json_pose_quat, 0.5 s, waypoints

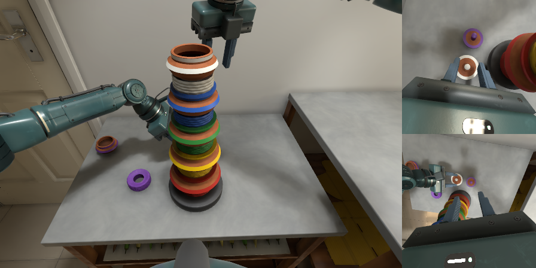R 551 -54 313, 19 6 -98, 36 -93 1, 42. L 566 37 65, 1 -59 -81, -100 0 -1, 42. Base. Camera 113 -3 492, 74 -3 -67, -4 -100 0
{"right": {"position": [0.551, -0.054, 0.313], "rotation": [0.012, -0.978, -0.184, -0.099], "gripper": 0.042}, "left": {"position": [0.566, 0.037, 0.065], "rotation": [0.216, 0.673, -0.672, 0.220], "gripper": 0.042}, "base": [0.000, 0.000, 0.000]}

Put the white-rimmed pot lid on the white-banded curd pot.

{"right": {"position": [0.567, -0.063, 0.127], "rotation": [0.007, -0.970, -0.239, -0.040]}, "left": {"position": [0.566, 0.037, 0.064]}}
